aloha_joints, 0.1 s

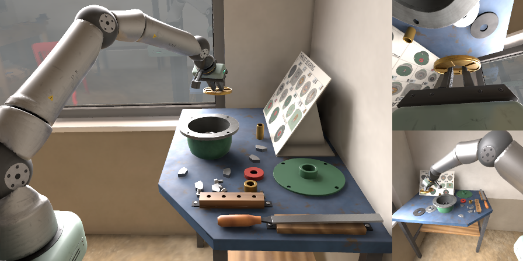R joints 21 50 -19 65 38 31 -33, 731 -394 185, 58 -25 -77, 38 93 -1, 21. Torso joints 519. Camera -461 -428 553, 91 9 -41, 8 -100 -5
[0.366, 0.876, -0.338, 1.140, 0.656, 0.533, -0.575, 0.19, 0.519]

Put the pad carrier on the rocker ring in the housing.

[0.551, 0.750, -0.128, 1.310, 0.720, 0.583, -0.973, 0.23, 0.520]
